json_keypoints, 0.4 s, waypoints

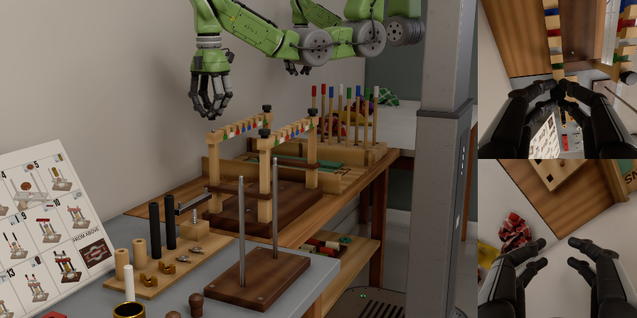R 504 -347 1038, 1 3 -100, 56 83 3, 33, tips 18 -25 147, 18 25 147, -18 24 146, -18 -25 147. L 324 591 1052, -1 1 -100, -99 13 1, 2, tips 19 9 146, 18 -9 146, -18 -8 146, -18 8 146. Base. Camera -407 1739 1301, 48 -84 -26, -87 -49 -2
{"right": {"points": [501.9, -350.8, 1157.5, 488.6, -368.9, 1036.7, 518.6, -324.9, 1038.5], "thumb": [18.1, -24.6, 146.5], "index": [18.4, 24.7, 146.8], "middle": [-18.4, 24.2, 146.5], "ring": [-18.4, -24.6, 146.9]}, "left": {"points": [325.1, 589.4, 1171.7, 312.9, 592.1, 1051.9, 334.6, 589.2, 1051.6], "thumb": [18.8, 9.0, 146.2], "index": [18.4, -9.0, 146.2], "middle": [-18.4, -8.4, 145.7], "ring": [-18.4, 8.3, 145.7]}, "base": [0.0, 0.0, 0.000]}

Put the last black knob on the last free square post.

{"right": {"points": [501.9, -350.9, 1157.5, 488.9, -368.8, 1036.6, 518.6, -325.1, 1038.5], "thumb": [18.1, -25.2, 146.5], "index": [18.4, 24.9, 146.6], "middle": [-18.4, 23.4, 147.0], "ring": [-18.4, -24.1, 146.6]}, "left": {"points": [317.2, 593.6, 1159.9, 306.6, 594.4, 1040.0, 326.5, 592.7, 1039.9], "thumb": [18.7, 7.7, 146.2], "index": [18.4, -8.1, 146.0], "middle": [-18.4, -6.4, 145.7], "ring": [-18.4, 6.8, 146.0]}}
